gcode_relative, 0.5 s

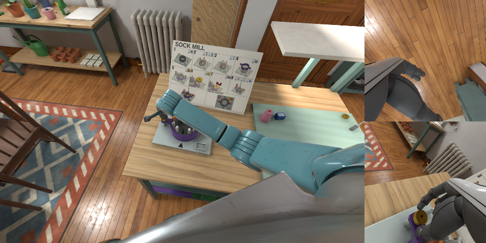R 553 -102 858, -1 1 -100, 100 -6 -1, 15, tips 5 25 124, 26 66 126, 6 45 69. L -259 381 640, -95 20 -25, -27 -9 96, 96, tips 15 12 123, 21 -106 124, 4 -106 125. Base. Head -21 54. Camera 113 -26 1427, 55 -21 -81, -36 -93 0

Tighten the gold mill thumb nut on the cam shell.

T1 G91 G1 X0.0 Y0.0 Z0.0 A0.0 B0.0 C0.0 S0.0
T1 M100 (thumb) 10.1 8.6 0.2
T1 M100 (index) -5.0 -10.9 -2.3
